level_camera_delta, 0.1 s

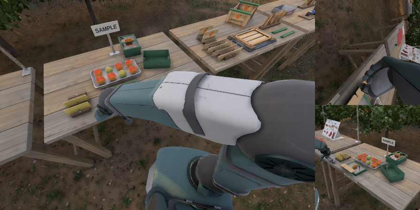R -221 498 276, 5 80 60, -89 31 -34, 8, tips 16 36 123, 21 58 124, 4 61 124. Base. Camera 594, 0 84 54, 100 0 0

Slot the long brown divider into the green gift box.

R503500516495528528506t499496501i500504501m500500501 B500500500
